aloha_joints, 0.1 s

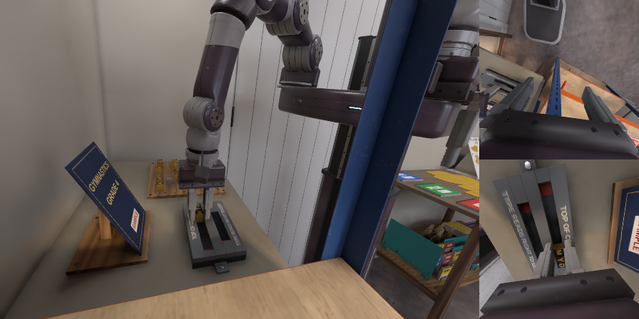R joints -15 65 14 85 0 17 123, 460 -79 890, -1 0 -100, 95 -30 -1, 23. L joints 5 5 19 142 0 13 -5, 269 209 1111, 0 0 -100, 0 100 0, 94. Torso joints 878. Base. Camera 671 307 1166, -60 -74 -30, -79 60 11
[0.092, 0.086, 0.336, 2.484, -0.003, 0.231, -0.088, 1.00, -0.269, 1.133, 0.245, 1.482, -0.004, 0.289, 2.153, 0.24, 0.878, 0.000, 0.000, 0.000]

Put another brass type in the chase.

[0.092, 0.086, 0.336, 2.484, -0.003, 0.231, -0.089, 1.00, -0.269, 1.108, 0.246, 1.502, -0.004, 0.294, 2.153, 0.24, 0.878, 0.000, 0.000, 0.000]
